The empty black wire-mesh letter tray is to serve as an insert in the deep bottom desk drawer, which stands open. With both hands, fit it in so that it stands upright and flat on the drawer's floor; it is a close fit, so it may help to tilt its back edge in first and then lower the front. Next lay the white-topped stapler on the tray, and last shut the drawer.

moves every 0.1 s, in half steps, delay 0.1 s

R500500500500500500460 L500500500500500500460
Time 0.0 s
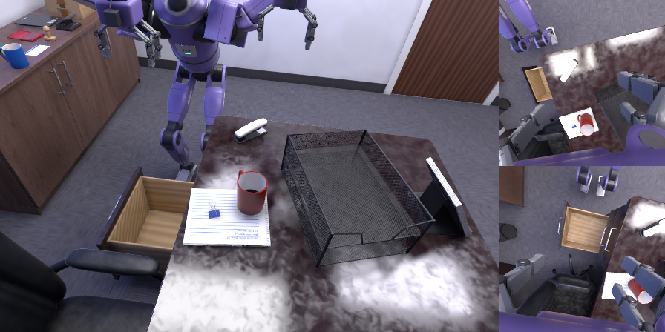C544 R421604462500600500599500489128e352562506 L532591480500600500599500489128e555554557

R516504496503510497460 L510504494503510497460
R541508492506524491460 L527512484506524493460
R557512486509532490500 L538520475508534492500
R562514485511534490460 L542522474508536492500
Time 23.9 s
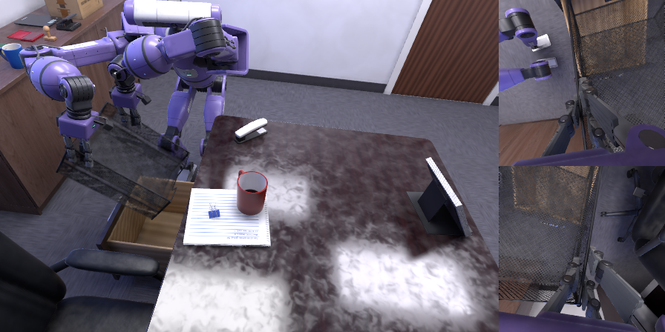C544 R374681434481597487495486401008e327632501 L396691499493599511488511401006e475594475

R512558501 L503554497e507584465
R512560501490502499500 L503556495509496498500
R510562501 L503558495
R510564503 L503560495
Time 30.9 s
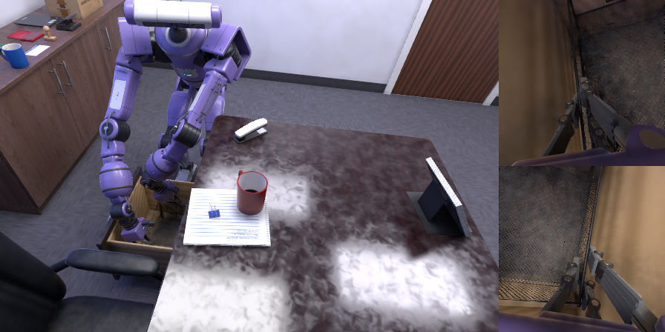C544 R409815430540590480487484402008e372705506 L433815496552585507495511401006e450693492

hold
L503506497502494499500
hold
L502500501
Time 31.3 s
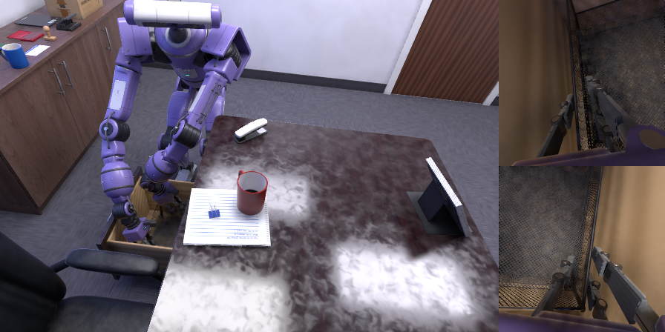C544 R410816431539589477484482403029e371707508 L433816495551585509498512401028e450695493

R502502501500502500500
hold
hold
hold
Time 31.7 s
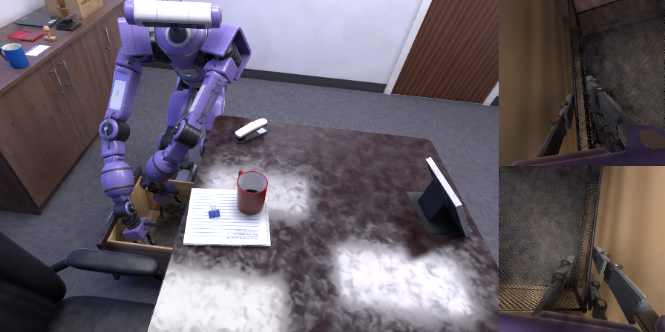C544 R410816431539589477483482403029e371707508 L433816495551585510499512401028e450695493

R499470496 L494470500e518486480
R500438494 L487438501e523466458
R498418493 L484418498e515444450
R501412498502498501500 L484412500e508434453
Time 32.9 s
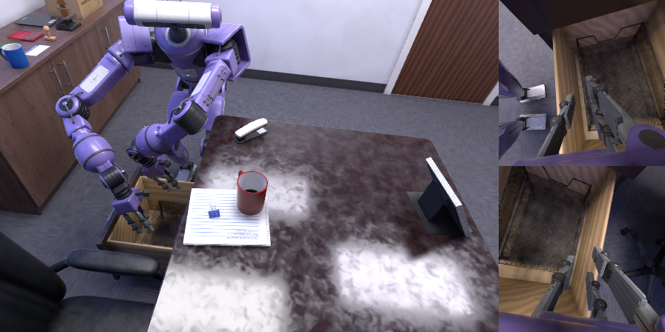C544 R409763434537591481492483402029e334676506 L428762491549587504495507400028e461651469

R488394513503488505500 L515390483498502501500e536412482
R486394513503488505500 L522392481498502501500e543412486
R484398512502488507500 L530394479498502501500e554414489
R482402512504488507500 L535394478497502503500e557414496
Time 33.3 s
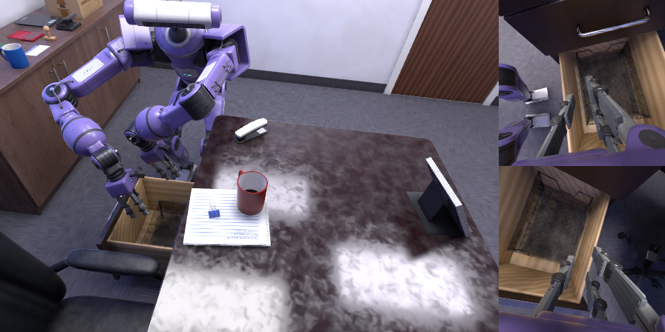C544 R407740437534593485501484401029e327664505 L432738486546589501493505400028e471632465

R479404511504488507500 L539396479497502503500
R479404511502488507535 L539396479495502503500
R478406513502486507500 L541396478495502503500
R479404511502486507500 L539396477497502503500e570424518
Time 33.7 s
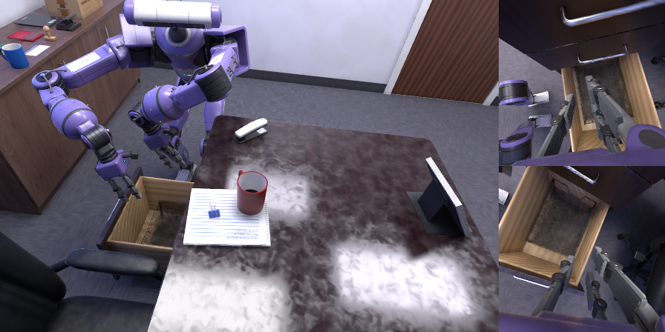C544 R402719440530595489510485402029e323653506 L440716482543590497491501400028e486615467

R479402511502488509500 L539398477498502501500e568424526
R480400513502488509500 L539398479495502503500e571432531
R486402515502486507500 L542398480495502503500e579456531
R495408517504486507500 L547400479497502503500e587476531
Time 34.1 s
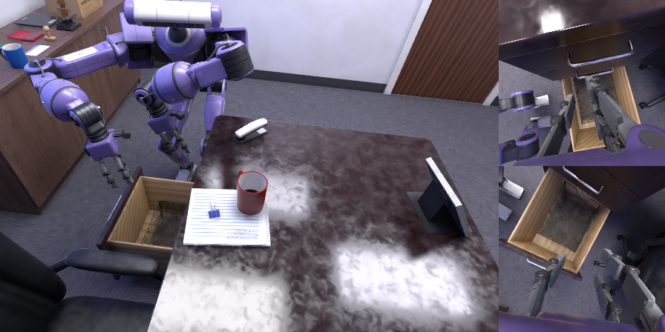C544 R398698443525596492520486403064e322642507 L449693477539592493489497401028e503601473

R510414519504486509500 L556406475495502503500e589476538
R523420523502488509500 L566412476495502503500e589470548
R539432525502488507500 L573422480495502503500e597488550
R551442526502488507500 L582430480495502503500e600510551
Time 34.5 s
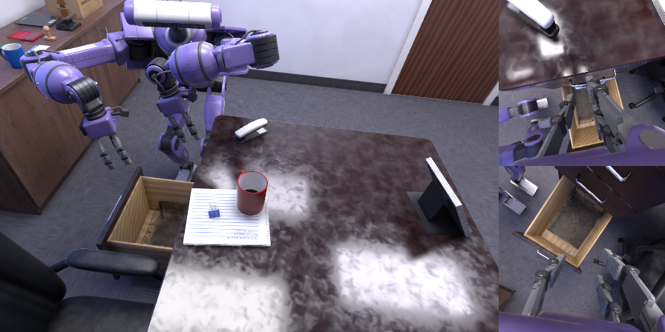C544 R400680447520598495529489405064e325635503 L461673472536593489488493401028e524596483

R565454527502490507500 L592442479495502503500e600516559
R579464531501492504500 L596450480495502503500
R588474533501492504500 L597460484495502503500e594532568
R595482531501492504500 L599468484497502503500
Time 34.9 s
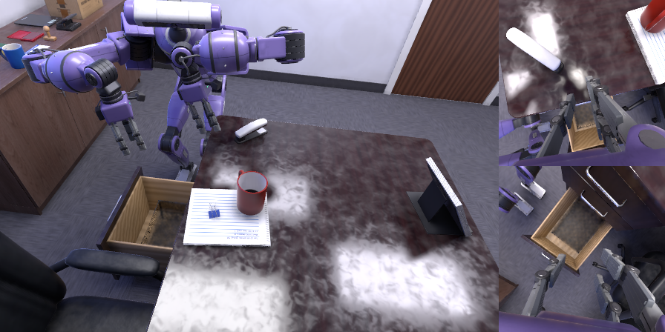C544 R416671454516599497537491407064e336631493 L481660468532593485486488402028e546601497

R601488532501492504500 L599474484498500501500
R601488532501492504500 L597476486496500501500
R601486532501494504500e583482458 L596476488495502503500
R601488532501494502500 L597476486495502503500
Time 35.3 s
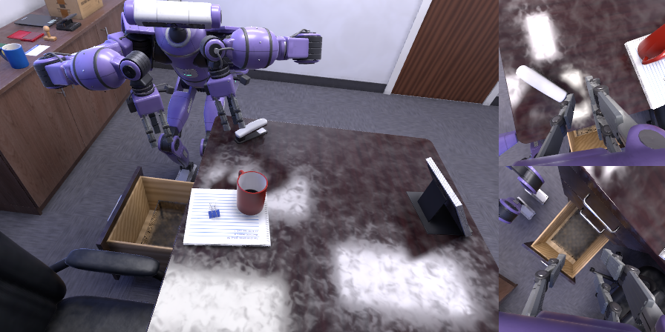C544 R437668461513599498542493410064e354628483 L502654465529594482486486402028e562608514

R601488534501492502500 L597476486495502503500
R597488531501492504500 L594476487495502503500
R597488531501494504500 L592476487495500503500
R599488532499494502500 L592476487495500503500
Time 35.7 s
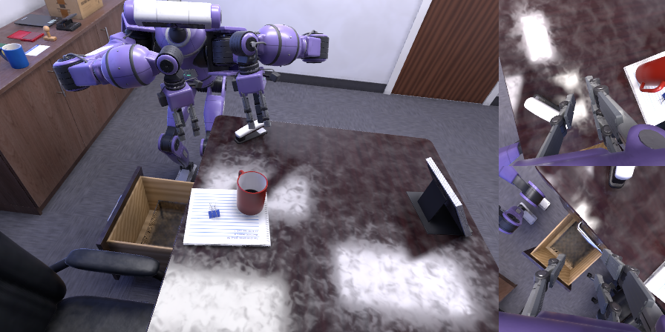C544 R459665468509600500547496412064e375625476 L523649462525594478484482403028e570614530

R597488531499494502500 L592476487495502503500e515508555
R597488531499494502500 L592476487
R597488533499492502500 L592476487496502501500
R595488531501492502500 L590476486495502503500
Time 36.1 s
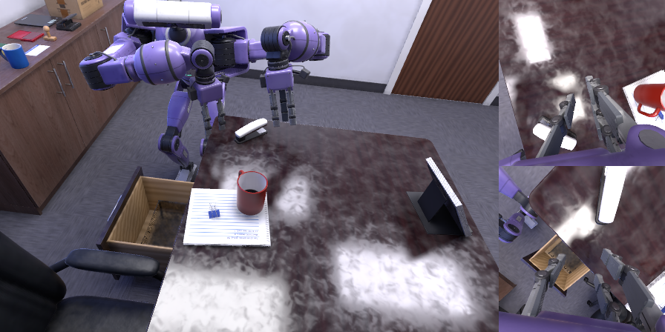C544 R481663475506600500551497414064e398621476 L544644459523594476484479403028e573616541

R595488531501494502500 L590476486495502503500
R595488531499494502500 L590476486495500503500
R593488530499494504500 L590478488495500503500
R588490529499494502500 L582480488495502503500e502508507
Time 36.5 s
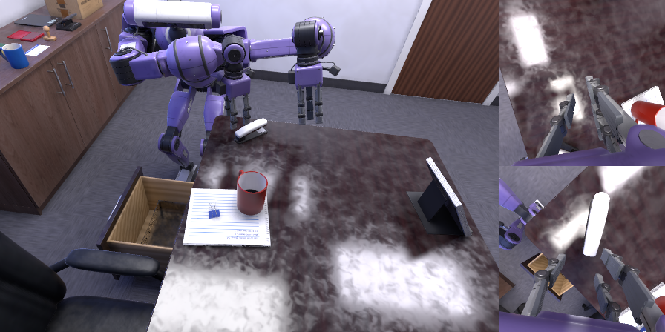C544 R502660482503600502556500417064e421617481 L564639456520594473484476404028e574617546

R553494518498496499500 L551486493
R517498505
L497498497
hold
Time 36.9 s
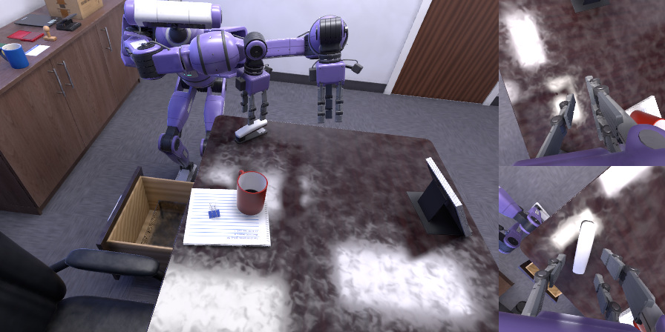C544 R511659485502600501557500418064e428615484 L573636455518594471483474405028e574618546

L500502500
hold
hold
R499500498
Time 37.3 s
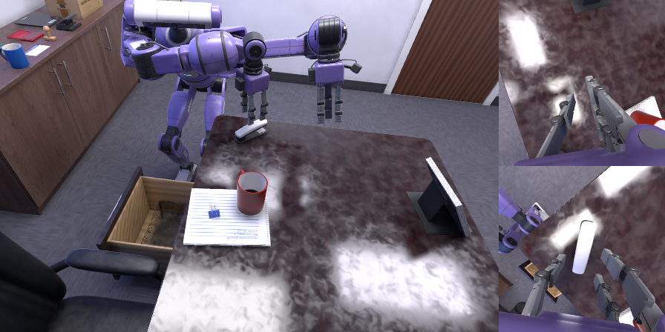C544 R511659485503600501557499418064e427615484 L573636455519594471483474405028e574618546

R499500498
hold
hold
hold
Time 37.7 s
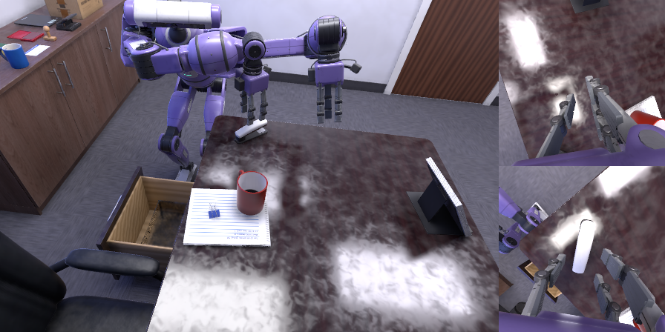C544 R511659484503600501557499418064e427615484 L573636455519594471483474405028e574618546

R500526500
R502552501500498500500
R501560502
R501552502500498500500
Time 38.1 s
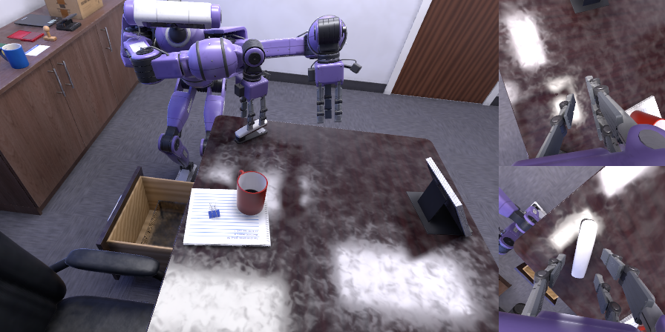C544 R511668485502600501558500419064e427620483 L573636454519594471483474405028e574618546

R501546502500496500500
R500544500
R500542500
R502534501
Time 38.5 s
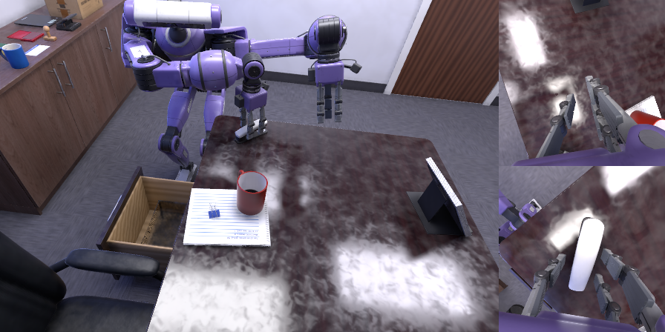C544 R511677485502600501559500420064e426626482 L573636454519594471483474405028e574618546

R500520500
R500506500
hold
R500500500500498500460
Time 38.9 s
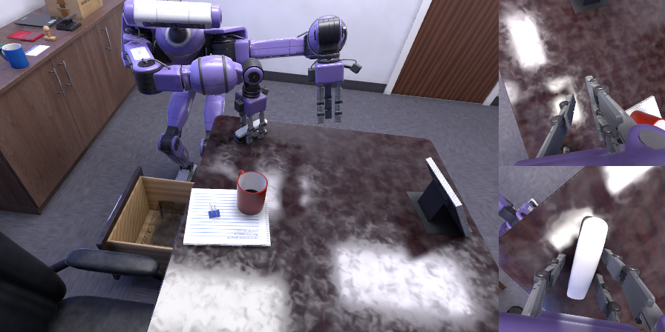C544 R512680485502600501559500420064e426627481 L573636455519594471483474405028e574618546

R500500500500498500460
R500500500500500500460
hold
hold
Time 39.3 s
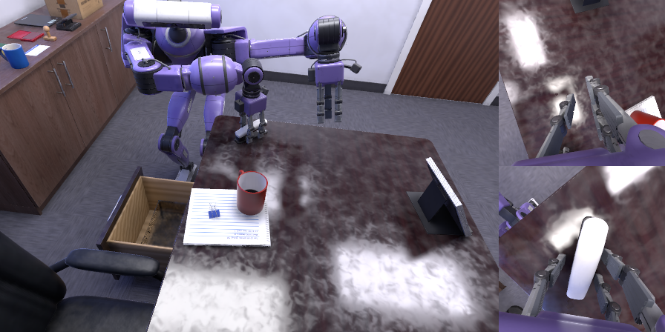C544 R512680485502600501560500420058e426627481 L573636455519594471483474405028e574618546

R500500500500500500460
R500500500500500500460
R500500500500500500490
R500498500500500500490
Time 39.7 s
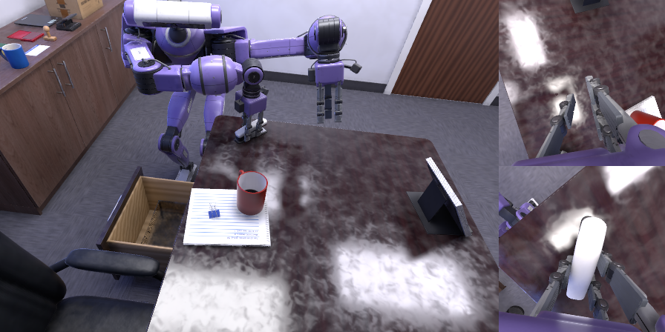C544 R512680485502600501560500420033e426628481 L573636454519594471483474405028e574618546

R500498500500500500490
hold
hold
hold
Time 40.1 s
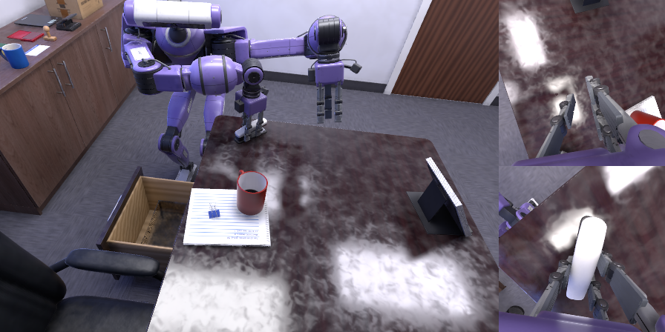C544 R512680485502600501560500420032e426627481 L573636454519594471483474405028e574618546

hold
hold
hold
R501498502
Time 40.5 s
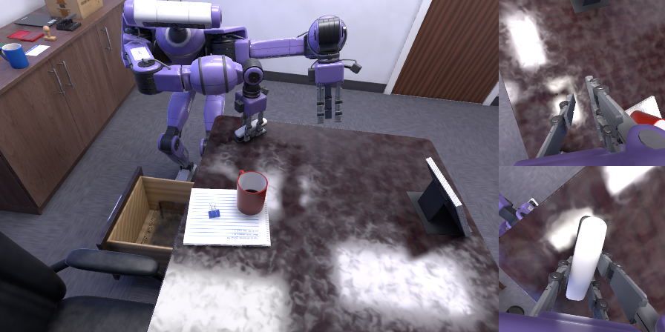C544 R512680485502600501560500420032e426627481 L573636454519594471483474405028e574618546

hold
hold
hold
R500472500
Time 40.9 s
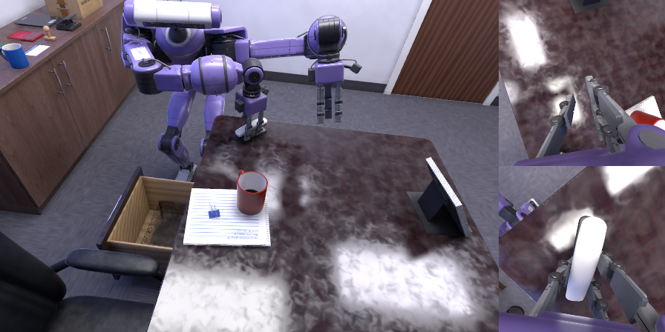C544 R512680485502600501560500420031e427627482 L573636454519594471483474405028e574618546

R496446499
R476438498500502500500
R453446498500504500500
R431466496500508500500
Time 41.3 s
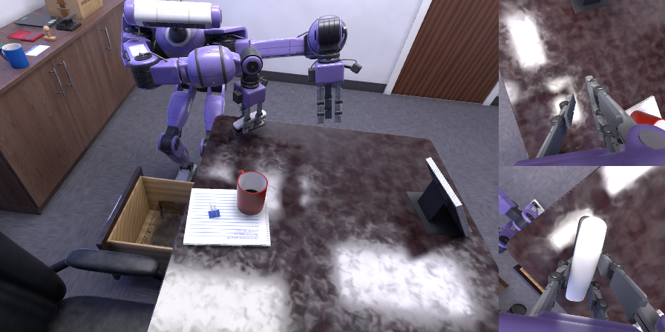C544 R507669485503600501559499419031e422621481 L573636455518594471483474405028e574618546

R416486497502510501500e423492478
R408498495501510502500
R406498494501508502500
R404498496502508501500
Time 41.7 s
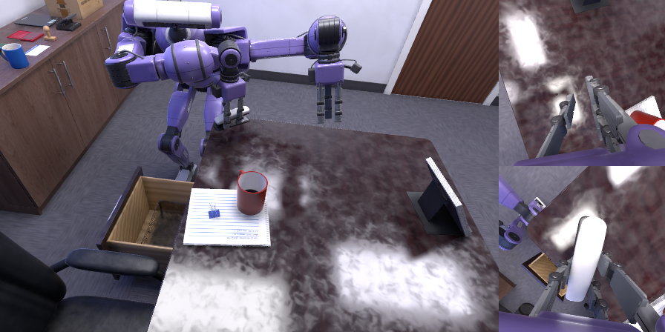C544 R488667484503600500553499415031e403621476 L573636454518594471483474405028e574618546

R402496495502510501500
R403498493501510502500
R403498493501510502500
R400500495501510502500
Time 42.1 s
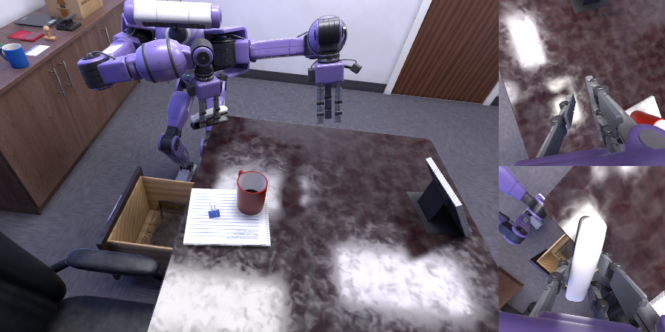C544 R466666483503600500546499411031e382623476 L573636454518594471483474405028e574618546

R398500494502512501500e398502517
R401514493502512501500
R406532490501514502500
R421558486501516502500
